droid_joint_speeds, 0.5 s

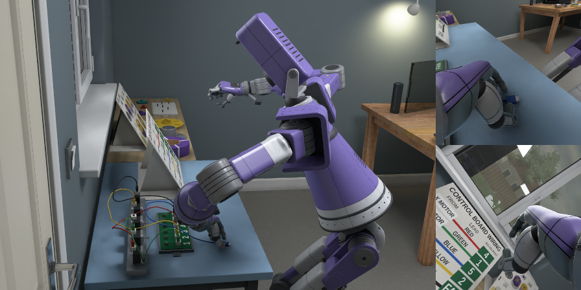R joints 90 115 -70 123 20 3 54, 467 -424 335, 71 -7 -70, 65 44 62, 14, tips 17 27 106, 17 67 108, 7 43 74, -10 40 66. L joints 108 60 -125 109 -49 42 121, 280 157 7, -50 -8 -86, -14 99 0, 13, tips 17 -27 107, 17 -67 108, 6 -43 74, -10 -40 66. Torso joints 402. Base. Camera 0 1576 843, 20 -92 -32, -97 -22 3

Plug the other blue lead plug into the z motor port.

[0.00, 0.00, 0.00, 0.01, 0.00, 0.00, 0.00, 0.85, 0.000, 0.000, 0.000, 0.000, 0.000, 0.000, 0.000, 0.000, 0.000, 0.000, 0.000, 0.000, -0.05, -0.02, 0.00, -0.02, -0.01, -0.04, -0.01, 0.86, 0.000, 0.000, 0.000, 0.000, 0.000, 0.000, 0.000, 0.000, 0.000, 0.000, 0.000, 0.000, 0.000, 0.000, 0.000, 0.000]
